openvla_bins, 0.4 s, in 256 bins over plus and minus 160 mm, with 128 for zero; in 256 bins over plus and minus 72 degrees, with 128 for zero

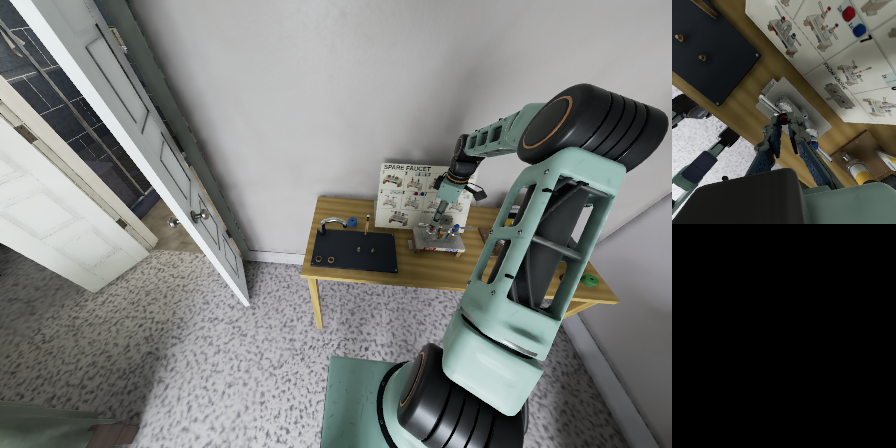R 362 -17 807, 0 66 75, 58 -61 54, 13. Base. Camera 740, 0 -67 -75

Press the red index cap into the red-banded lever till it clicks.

128 131 131 128 128 128 12 128 128 128
